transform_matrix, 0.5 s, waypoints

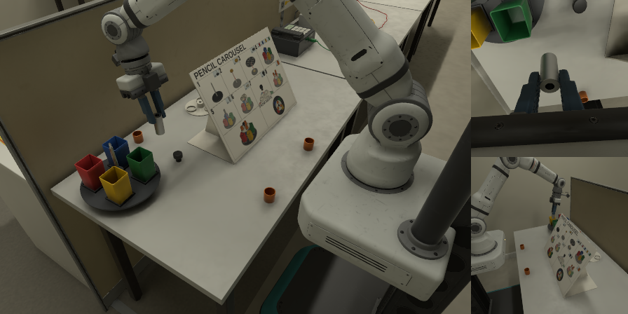R 572 210 218, -25 0 -97, -4 -100 1, 23. Base. Camera -9 670 703, 44 -61 -66, -81 -58 -1
matrix: 0.968 -0.036 -0.249 0.572 -0.037 -0.999 0.002 0.210 -0.249 0.008 -0.969 0.218; gripper: 0.023
base: 0.000 0.000 0.000

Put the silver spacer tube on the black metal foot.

matrix: 0.969 -0.026 -0.245 0.651 -0.026 -1.000 0.001 0.302 -0.245 0.005 -0.969 0.231; gripper: 0.017
